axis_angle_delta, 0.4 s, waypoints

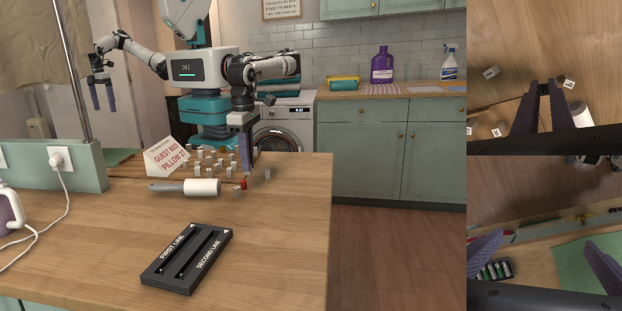R 374 -343 174, 0 0 -100, 0 100 0, 128. L 477 548 83, -1 -1 -100, 98 22 -1, 15. Base. Camera 1181 1081 433, -72 -60 -34, -61 79 -8

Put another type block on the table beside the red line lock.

right position: 0.0 0.0 0.0
left position: 0.9 2.4 -4.8; rotation: 0.19 -0.16 0.97 2.4; gripper: 0.0
base: 0.0 0.0 0.0
